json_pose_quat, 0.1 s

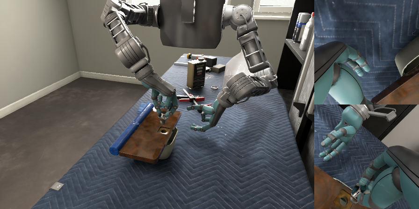R 625 46 166, 3 0 -100, -6 100 0, 14, tips 15 33 124, 24 62 125, 5 62 125, -10 42 56. L 505 126 88, -13 -95 -29, -4 -29 96, 64, tips 15 -7 125, 24 -86 125, 7 -86 125, -10 -41 66. Camera 1249 249 530, -84 -30 -46, -34 94 -1
{"right": {"position": [0.625, 0.046, 0.166], "rotation": [0.015, -0.030, 0.999, -0.001], "gripper": 0.014, "thumb": [0.015, 0.033, 0.124], "index": [0.024, 0.062, 0.125], "middle": [0.005, 0.062, 0.125], "ring": [-0.010, 0.042, 0.056]}, "left": {"position": [0.505, 0.126, 0.088], "rotation": [0.594, 0.802, -0.056, -0.040], "gripper": 0.064, "thumb": [0.015, -0.007, 0.125], "index": [0.024, -0.086, 0.125], "middle": [0.007, -0.086, 0.125], "ring": [-0.010, -0.041, 0.066]}}

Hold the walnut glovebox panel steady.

{"right": {"position": [0.625, 0.046, 0.162], "rotation": [0.016, -0.029, 0.999, 0.000], "gripper": 0.000, "thumb": [0.017, 0.054, 0.117], "index": [0.022, 0.051, 0.121], "middle": [0.005, 0.051, 0.121], "ring": [-0.010, 0.042, 0.057]}, "left": {"position": [0.506, 0.125, 0.083], "rotation": [0.593, 0.802, -0.056, -0.039]}}
